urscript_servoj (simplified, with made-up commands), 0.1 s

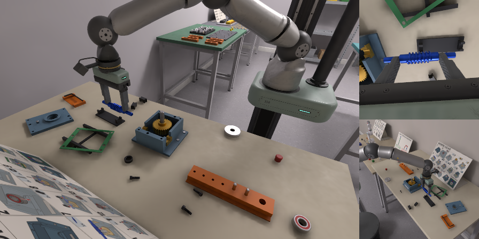R joints 55 58 23 57 -21 68 -30, 532 -477 87, 1 0 -100, -8 -100 0, 75. Torso joints 510. Base. Camera 918 -42 421, -73 -36 -59, -47 88 4
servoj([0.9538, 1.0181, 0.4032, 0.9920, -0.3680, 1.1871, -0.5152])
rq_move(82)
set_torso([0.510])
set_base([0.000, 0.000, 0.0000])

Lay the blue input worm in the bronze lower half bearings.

servoj([0.9248, 0.9052, 0.4226, 1.1948, -0.3676, 1.1123, -0.4357])
rq_move(105)
set_torso([0.511])
set_base([0.000, 0.000, -0.0001])
